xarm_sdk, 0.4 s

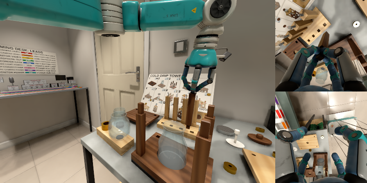R 312 -321 328, 1 1 -100, -57 82 0, 78, tips 0 -46 123, 45 0 123, 0 46 123, -46 0 123. L 531 76 210, 16 12 -98, -1 -99 -13, 5, tips 0 8 122, 9 0 123, 0 -10 122, -10 0 122. Base. Head 35 10. Camera 154 53 256, 81 57 -18, 57 -82 0
right.set_servo_cartesian([311.9, -320.8, 328.3, 179.9, 0.5, -145.0])
right.set_gripper_position(524)
right.move_thumb(0.0, -45.6, 123.0)
right.move_index(44.8, 0.0, 122.6)
right.move_middle(0.0, 45.5, 123.1)
right.move_ring(-45.7, 0.0, 122.8)
left.set_servo_cartesian([531.2, 75.8, 210.1, -172.6, -8.8, -1.6])
left.set_gripper_position(33)
left.move_thumb(0.0, 8.2, 121.6)
left.move_index(8.9, 0.0, 122.7)
left.move_middle(0.0, -10.1, 122.0)
left.move_ring(-9.5, 0.0, 122.1)
base.move(0.0, 0.0, 0.0)
head.move(35.1, 10.1)

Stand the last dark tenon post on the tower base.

right.set_servo_cartesian([311.7, -320.3, 328.5, 179.9, 0.5, -145.0])
right.set_gripper_position(528)
right.move_thumb(0.0, -46.1, 122.9)
right.move_index(45.0, 0.0, 122.5)
right.move_middle(0.0, 45.9, 123.1)
right.move_ring(-46.0, 0.0, 122.8)
left.set_servo_cartesian([463.0, 149.5, 225.1, -174.7, -6.6, -6.4])
left.set_gripper_position(0)
left.move_thumb(0.0, -20.6, 96.8)
left.move_index(-31.2, 0.0, 79.4)
left.move_middle(0.0, 28.3, 81.7)
left.move_ring(29.5, 0.0, 82.1)
base.move(0.2, 0.0, 0.0)
